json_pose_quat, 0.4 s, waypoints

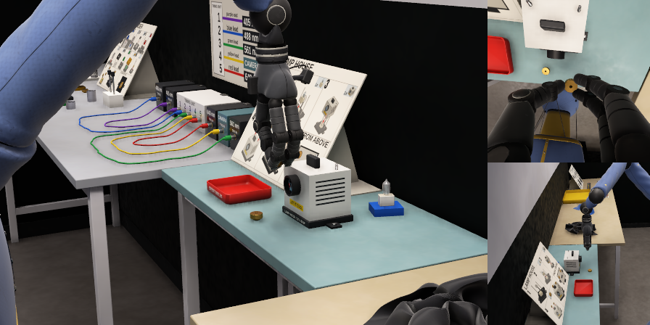R 674 5 151, 2 0 -100, 12 -99 0, 14, tips 0 -18 177, 15 18 178, -15 18 178. Base. Camera 170 -1402 525, 29 92 -25, 95 -31 -3
{"arm": {"position": [0.674, 0.005, 0.151], "rotation": [0.000, 0.998, 0.060, 0.010], "gripper": 0.014, "thumb": [0.000, -0.018, 0.177], "index": [0.015, 0.018, 0.178], "middle": [-0.015, 0.018, 0.178]}, "base": [0.000, 0.000, 0.000]}

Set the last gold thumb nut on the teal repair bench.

{"arm": {"position": [0.665, 0.004, 0.061], "rotation": [0.000, 0.999, 0.047, 0.003], "gripper": 0.000, "thumb": [0.000, -0.011, 0.174], "index": [0.015, 0.013, 0.176], "middle": [-0.015, 0.012, 0.176]}}
